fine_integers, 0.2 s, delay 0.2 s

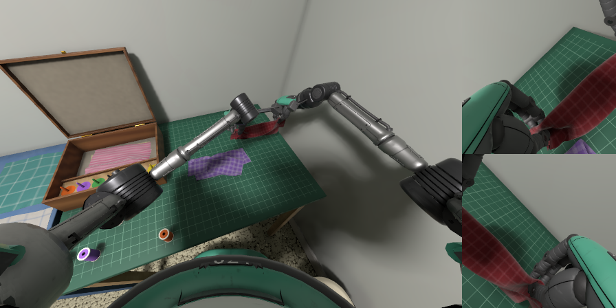R 630 -202 120, 9 4 -100, 84 53 10, 0, tips 16 40 124, 21 55 125, 4 54 125, -12 49 122, -27 51 109. L 567 -32 114, 6 1 -100, -99 -16 -6, 1, tips 15 -39 123, 21 -54 125, 4 -56 125, -12 -50 122, -27 -52 109. Base. Head 0 48. Camera 108 0 550, 62 0 -79, 0 -100 0
63047,-20215,11998,14927,26996,1255,0,1556,4030,12385,2052,5488,12544,392,5421,12506,-1212,4913,12173,-2720,5084,10947,56711,-3238,11439,-23608,20065,-573,127,1533,-3854,12299,2079,-5363,12458,392,-5598,12490,-1208,-5022,12162,-2732,-5213,10914,0,0,0,-4,8395

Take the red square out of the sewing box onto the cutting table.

59370,-21502,12838,15013,27240,1034,0,1578,4587,12193,2096,5075,12431,408,5323,12489,-1212,4907,12174,-2708,5130,10947,53466,-4479,12612,-23458,20246,-520,0,1603,-4039,12265,2051,-5181,12392,393,-5596,12398,-1209,-5015,12163,-2724,-5209,10914,1,6,1,-8,8394
